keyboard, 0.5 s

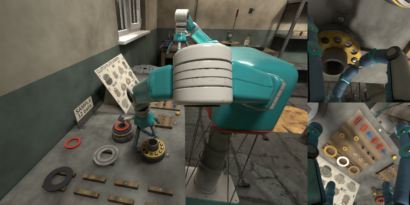R 163 214 993, 0 100 0, -12 0 -99, 126, tips 0 -72 123, 71 0 123, 0 71 123, -71 0 123. L -25 441 480, 11 98 14, -78 0 63, 8, tips 0 11 110, 83 0 119, 0 -11 110, -79 0 120. Camera 1366, 0 51 86, 100 -1 0

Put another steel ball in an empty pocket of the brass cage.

L> a8 f9 s65 i3 e1 l2 x8
